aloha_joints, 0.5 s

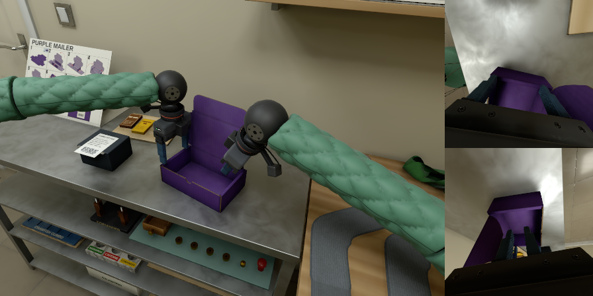R joints 90 35 -75 109 86 -76 -5, 762 17 127, 26 41 -87, -96 23 -18, 22. L joints 106 43 -99 97 101 -90 -50, 816 210 82, 0 0 -100, 97 -22 0, 89. Torso joints 471. Base. Camera 242 -136 563, 78 26 -57, 35 -94 5
[1.846, 0.754, -1.728, 1.697, 1.762, -1.575, -0.868, 0.81, 1.571, 0.617, -1.307, 1.910, 1.503, -1.328, -0.079, 0.20, 0.471, 0.000, 0.000, 0.000]

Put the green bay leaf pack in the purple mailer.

[1.872, 0.807, -1.719, 1.690, 1.771, -1.607, -1.014, 0.81, 1.556, 0.655, -1.309, 1.880, 1.641, -1.385, -0.114, 0.54, 0.471, 0.000, 0.000, 0.000]
